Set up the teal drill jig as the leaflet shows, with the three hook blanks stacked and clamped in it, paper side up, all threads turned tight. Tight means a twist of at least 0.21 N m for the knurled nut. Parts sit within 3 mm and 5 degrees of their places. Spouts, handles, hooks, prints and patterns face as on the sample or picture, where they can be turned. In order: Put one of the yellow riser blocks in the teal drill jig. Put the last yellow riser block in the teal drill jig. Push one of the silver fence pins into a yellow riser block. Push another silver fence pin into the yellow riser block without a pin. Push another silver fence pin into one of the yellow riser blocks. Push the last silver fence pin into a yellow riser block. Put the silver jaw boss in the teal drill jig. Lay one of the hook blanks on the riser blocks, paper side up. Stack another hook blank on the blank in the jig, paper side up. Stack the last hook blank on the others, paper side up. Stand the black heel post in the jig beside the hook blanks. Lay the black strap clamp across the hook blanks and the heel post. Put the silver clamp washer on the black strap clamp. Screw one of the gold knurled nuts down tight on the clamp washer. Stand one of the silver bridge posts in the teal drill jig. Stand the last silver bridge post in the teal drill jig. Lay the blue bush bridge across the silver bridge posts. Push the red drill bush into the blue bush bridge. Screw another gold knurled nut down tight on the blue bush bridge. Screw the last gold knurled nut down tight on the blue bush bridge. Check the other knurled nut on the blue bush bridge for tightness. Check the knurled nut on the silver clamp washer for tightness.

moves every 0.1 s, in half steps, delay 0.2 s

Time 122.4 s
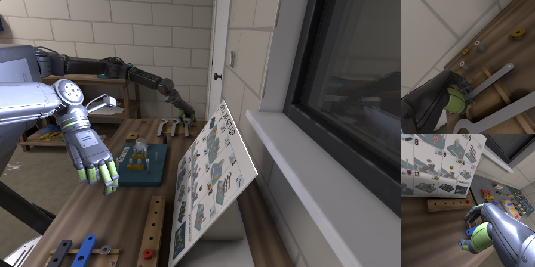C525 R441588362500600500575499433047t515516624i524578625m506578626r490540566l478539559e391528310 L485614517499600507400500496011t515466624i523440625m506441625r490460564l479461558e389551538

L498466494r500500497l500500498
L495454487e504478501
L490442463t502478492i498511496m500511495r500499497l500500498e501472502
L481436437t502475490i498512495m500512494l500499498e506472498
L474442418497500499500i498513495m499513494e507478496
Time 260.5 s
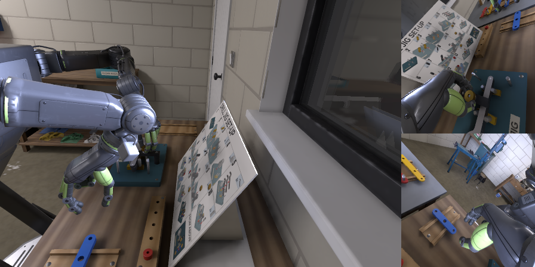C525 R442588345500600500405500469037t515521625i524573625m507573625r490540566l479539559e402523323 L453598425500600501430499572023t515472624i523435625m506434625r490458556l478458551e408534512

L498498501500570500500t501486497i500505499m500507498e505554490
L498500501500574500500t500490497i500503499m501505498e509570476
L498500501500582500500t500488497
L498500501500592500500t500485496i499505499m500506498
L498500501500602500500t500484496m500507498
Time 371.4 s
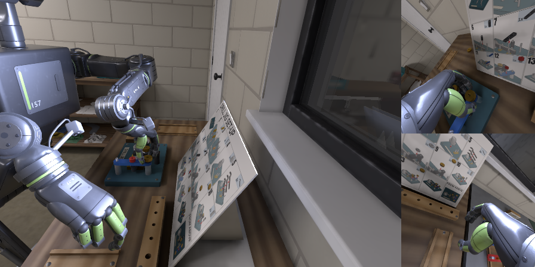C525 R454589325500600500598500478051t515514624i524579625m506579625r490541566l479539559e360530302 L458598409500600500454500411032t515477625i524429626m506430625r490460566l478461559e446537461

Li500505500m500505500
Lt500497499i499502499m500501499
Lt501490497i499504498m500504498r500500498l501499498
Lt501485495i499507498m500506497r500500497
L499498503500512500500m500507497r500500497l501499497
L499498503500532500500t501485496i499508498r500500497
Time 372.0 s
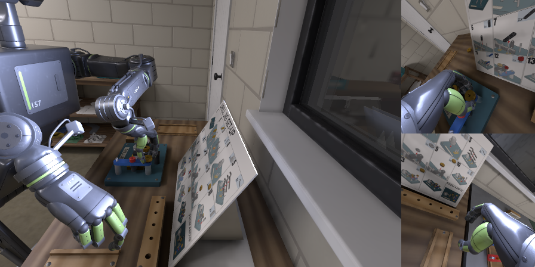C525 R454589325500600500598500478051t515514624i524579625m506579625r490541566l479539559e360530302 L458598409500600500454500411023t515471624i524434625m506433625r490460565l479460558e446537461

L499496503500560500500r500500497l500500498e505464526
L499496503498586501500r500500497l500500498e507452540
L499498503498600501500r500500497l500500498
L499498503500606500500
L499498503500606500500r500499497l500499498
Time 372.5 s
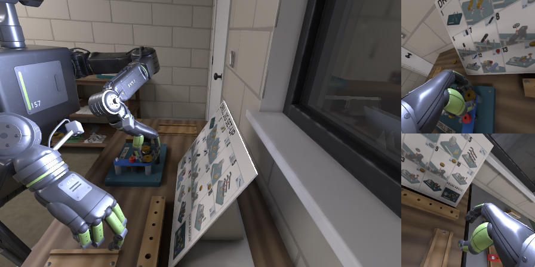C525 R454588325500600500598500478051t515514624i524579625m506579625r490541566l479539559e360530302 L458598409500600500416500446022t515471624i524434625m506433625r490460560l479460554e447531466

L498498501500608500500
L498498501498606501500
L498498501498606501500r500499499l500499499e495494590
L498498501498602501500
L496498501500592500500
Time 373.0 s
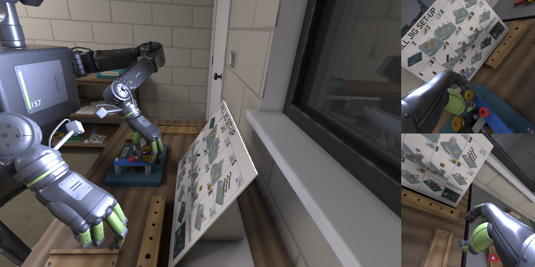C525 R454589325500600500598500478051t515514624i524579625m506579625r490541566l479539559e360529302 L458598409500600501413499549022t515471624i524435625m506434625r490459557l478459552e449526494

L496498501498584501500m500506498r499499499
L498498501498576501500
L498498501498566501500
L497498499499562498500
L497498499499564498500e506552506
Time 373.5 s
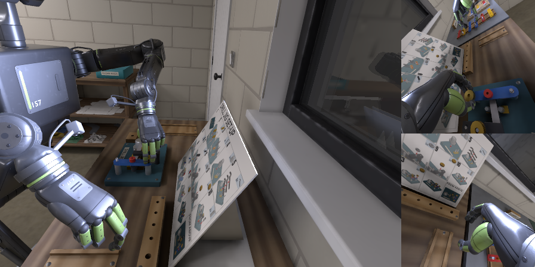C525 R454589325500600500598500478051t515514624i524579625m506579625r490541566l479539559e360529302 L458598409499600501465499594022t515471624i524435625m506434625r490457556l478458551e447525504

L497498499500568500500e508582506
Re503498501 L497498499498570501500e508594491
L497498499500578500500t501485496i499505499m500504499e507588470
L498500501500594500500
L498500501501604502500
